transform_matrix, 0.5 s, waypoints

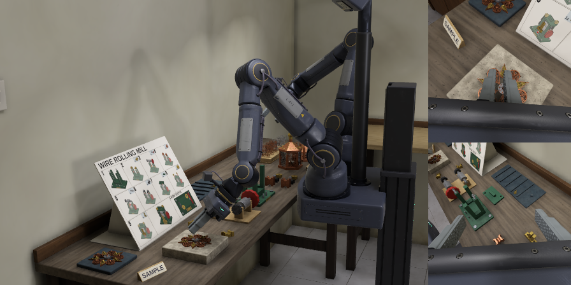R 364 -232 278, 45 65 -61, 78 -62 -9, 110. L 391 533 79, 63 36 -69, 51 -86 1, 12. Camera -203 1873 670, 35 -91 -22, -93 -36 -2
right matrix: 0.437 0.776 0.454 0.364 0.432 -0.624 0.651 -0.232 0.789 -0.088 -0.609 0.278; gripper: 0.110
left matrix: 0.592 0.508 0.626 0.391 0.359 -0.862 0.359 0.533 0.722 0.012 -0.692 0.079; gripper: 0.012

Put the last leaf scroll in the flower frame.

right matrix: 0.437 0.776 0.455 0.364 0.432 -0.624 0.651 -0.232 0.789 -0.088 -0.608 0.277
left matrix: 0.711 0.128 0.692 0.477 0.096 -0.992 0.084 0.363 0.697 0.007 -0.717 0.126
